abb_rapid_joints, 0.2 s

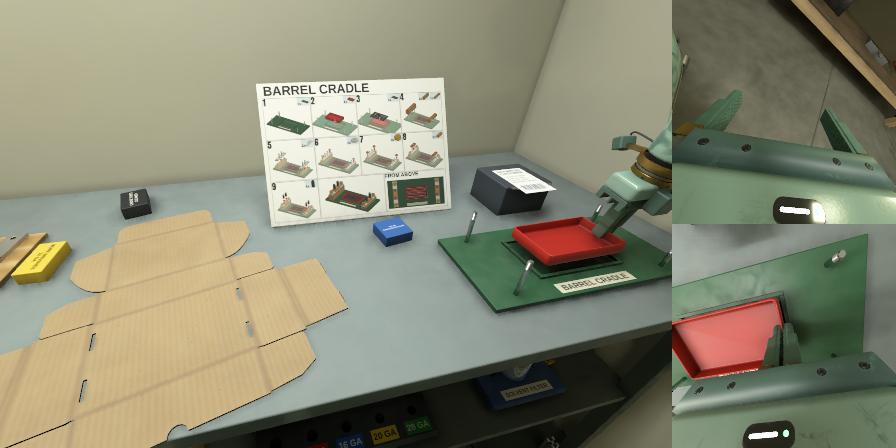R joints 125 72 -107 61 -114 100 -42, 549 -616 904, 18 1 -98, -1 -100 -1, 2. L joints -2 26 -47 37 78 -78 46, -113 357 383, -86 -8 -51, -27 91 31, 110. Torso joints 183. Base. Head -14 34. Camera 225 -22 1233, 80 -20 -56, -25 -97 0
T_ROB_R: MoveAbsJ [124.8,72.4,-107.1,61.4,-114.0,100.3,-41.9], vmax, fine, tool0;
T_ROB_R: g_MoveTo 2.1;
T_ROB_L: MoveAbsJ [-1.5,26.3,-46.8,36.7,78.1,-77.6,45.8], vmax, fine, tool0;
T_ROB_L: g_MoveTo 110.0;
Set_torso [183.4];
Set_base [0.0,0.0,0.0];
Set_head [-14.2,34.3];

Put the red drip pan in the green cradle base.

T_ROB_R: MoveAbsJ [123.9,72.6,-106.9,61.5,-113.5,99.4,-41.6], vmax, fine, tool0;
T_ROB_R: g_MoveTo 0.0;
